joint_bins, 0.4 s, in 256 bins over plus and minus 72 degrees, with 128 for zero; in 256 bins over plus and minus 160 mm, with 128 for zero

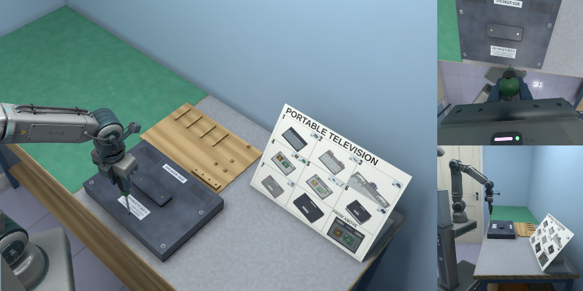R joints 54 -5 -22 126 -1 58 -28, 138 -320 247, 2 -1 -100, -74 -68 -1, 31. Torso joints 542. Base. Camera -691 -348 1286, 63 -19 -75, -29 -96 -1

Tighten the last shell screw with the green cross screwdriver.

139 140 111 119 136 127 53 50 128 128 128 128
